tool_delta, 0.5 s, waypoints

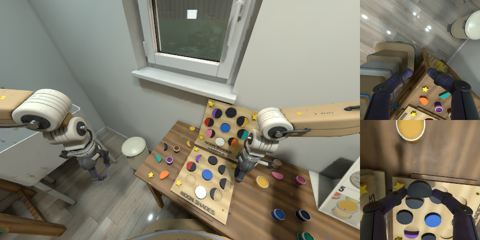R 264 548 233, 1 100 0, -42 1 -91, 44, tips 0 -31 146, 0 30 147. L -298 474 211, 0 100 0, -12 0 99, 27, tips 0 22 146, 0 -21 147. Base. Camera 621, 0 69 73, 100 0 0

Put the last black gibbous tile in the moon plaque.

R362496504499500507485t500510498i500485497 L501500500500500500501t500500500i500499501 B500500500
